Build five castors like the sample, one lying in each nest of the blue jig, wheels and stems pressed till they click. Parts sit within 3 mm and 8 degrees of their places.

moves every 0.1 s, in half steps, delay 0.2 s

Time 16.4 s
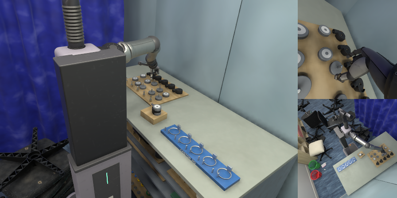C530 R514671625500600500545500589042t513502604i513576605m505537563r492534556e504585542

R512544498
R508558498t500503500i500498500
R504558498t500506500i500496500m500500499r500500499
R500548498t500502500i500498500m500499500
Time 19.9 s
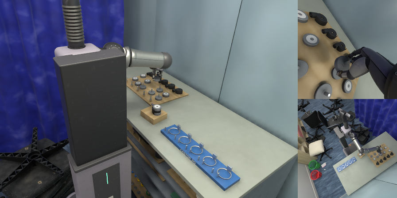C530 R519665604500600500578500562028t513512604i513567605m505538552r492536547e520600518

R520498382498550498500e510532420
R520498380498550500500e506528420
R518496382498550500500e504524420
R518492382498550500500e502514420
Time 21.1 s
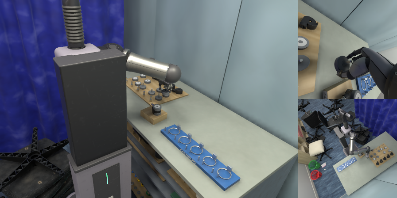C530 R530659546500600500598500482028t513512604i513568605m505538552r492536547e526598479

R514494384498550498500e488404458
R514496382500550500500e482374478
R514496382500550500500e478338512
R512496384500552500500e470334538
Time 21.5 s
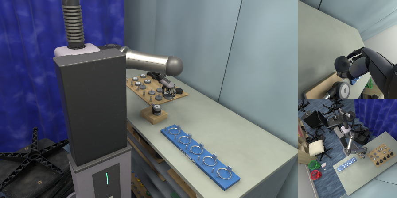C530 R533656527500600499590500456028t513512604i513567605m505538552r492536547e526585469

R512498382498552500500e464350556
R512508382498550500500e464384564
R514520384498550500500e472420564
R514540386498550498500e490460572
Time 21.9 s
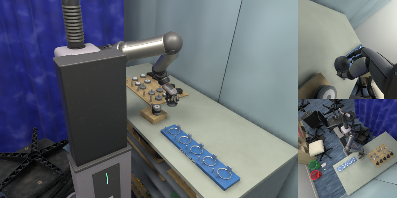C530 R535657508500600500574500432028t513512604i513567605m505538552r492536547e521559473

R512560394500548498500e508496584
R510568414500540498500e518522580
R506564444500528500500
R502546472498518500500
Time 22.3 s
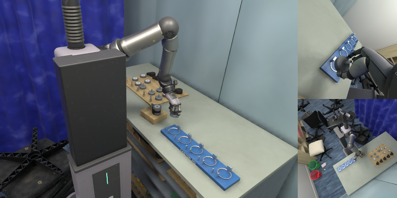C530 R538662489500600499552499415028t513512604i513567605m505538552r492536547e519550484

R498526490
hold
hold
hold
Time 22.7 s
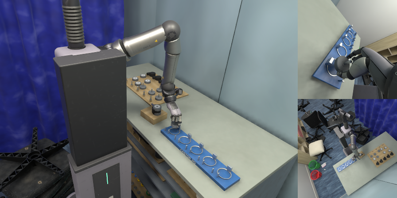C530 R539671482500600499540499408028t513512604i513568605m505538552r492536547e522555491

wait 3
R496498502
hold
hold
R498498502
hold
hold
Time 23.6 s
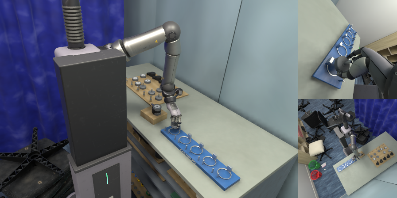C530 R538672483500600499540499408028t513512604i513568605m505538552r492536547e522556492

hold
R496504500
R494512498500500498500
R494522498
R496530500
R496536500
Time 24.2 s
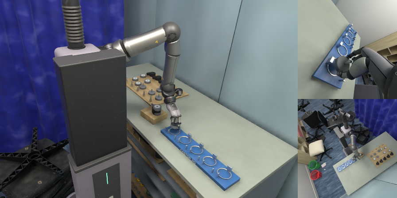C530 R538673482500600499540499408028t513512604i513568605m505538552r492536547e522556492

R498536500
R498532500
R500522502
R498512502
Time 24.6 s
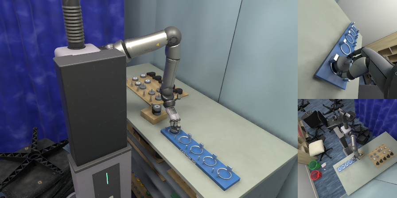C530 R538679482500600499540499408028t513512604i513568605m505538552r492536547e524561495

hold
hold
hold
R498500500t502514498i501487498
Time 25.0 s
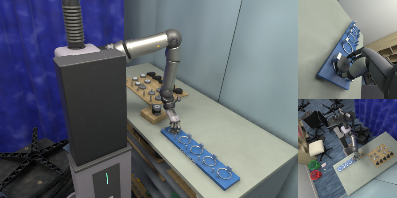C530 R538681483500600499540499408028t513512604i513568605m505538552r492536547e525564496

Rt500505500i500495500
Rt500499500i500501500
R498494500t500498500i500502500
R498482500t500497500i500503500
R498464500t500499500i500501500
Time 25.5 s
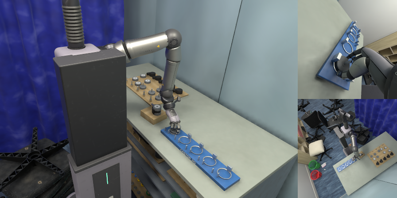C530 R538681482500600499540499408031t513510605i513569605m505538552r492536547e525565497

R496436500t500494500i500505500m500500501r500500501
R496412500t500493500i500506500m500499505r500499504
R498398500e456406480
R498396500m500500505r500499505e446402504
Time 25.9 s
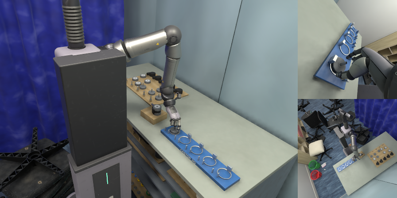C530 R538675482500600499540499408036t513507605i513573605m505538553r492536548e524560494

R498414502m500500505r500499504e448418524
R496436502m500500505r500499504e456438530
R498462502m500499504e472464522
Re486482512
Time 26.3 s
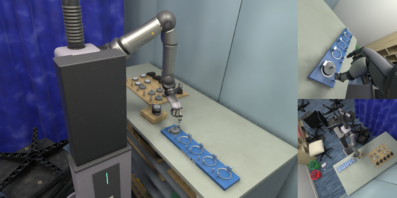C530 R538660482501600499540499408042t513502604i513577605m505537559r492534553e516545492

hold
hold
hold
B500499505
B502495519
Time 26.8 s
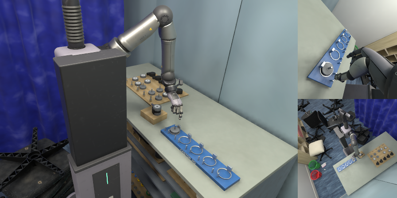C530 R538656482500600499540499408042t513502604i513577605m505536562r492534555e512541495

B505491536
B506489546
R496500506500500500500 B505489543
R496498500 B503493528
